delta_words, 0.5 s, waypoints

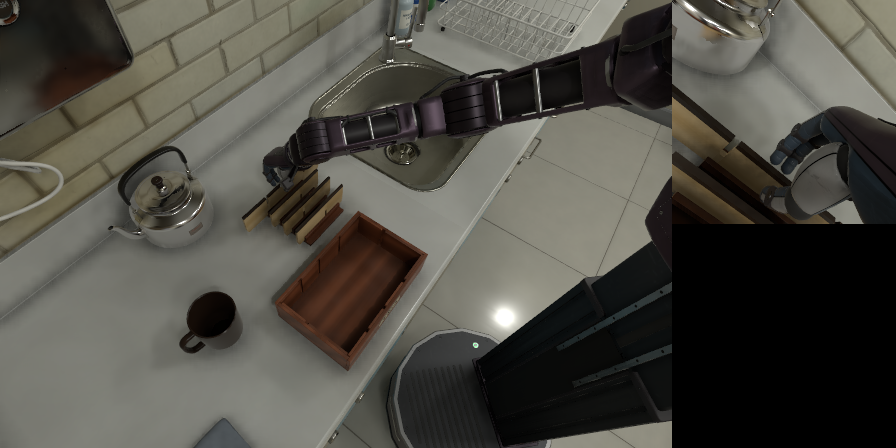R -109 662 539, 0 100 0, -79 1 61, 19, tips 13 24 104, 20 55 105, 5 55 105, -8 34 55, -18 33 50. Base. Camera 727, 2 84 55, 100 -2 0

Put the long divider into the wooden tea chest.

R down 10 tipaway 0 close 17t500508500i500492500m500490500r500500500l500500500 B500500500
